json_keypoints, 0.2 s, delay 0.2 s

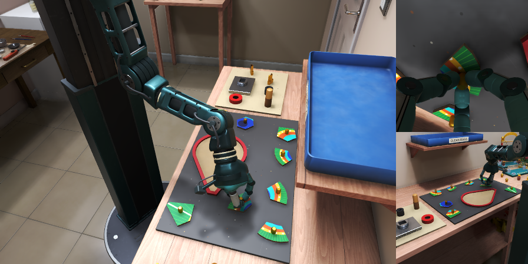R 467 58 36, 20 19 -96, -65 76 1, 9, tips 0 -12 152, 11 7 152, -11 6 152. Base. Camera 763 -339 723, -57 49 -66, 69 72 -6
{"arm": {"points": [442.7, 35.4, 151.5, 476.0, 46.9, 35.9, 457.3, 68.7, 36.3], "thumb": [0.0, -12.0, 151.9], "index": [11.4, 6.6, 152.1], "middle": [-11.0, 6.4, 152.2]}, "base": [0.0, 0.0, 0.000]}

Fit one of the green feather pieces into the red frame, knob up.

{"arm": {"points": [435.3, 40.5, 181.7, 466.8, 54.0, 66.3, 454.0, 69.3, 66.3], "thumb": [0.0, -0.3, 145.6], "index": [-3.7, -2.4, 142.5], "middle": [5.2, -3.2, 142.1]}, "base": [-0.3, 0.0, 0.000]}
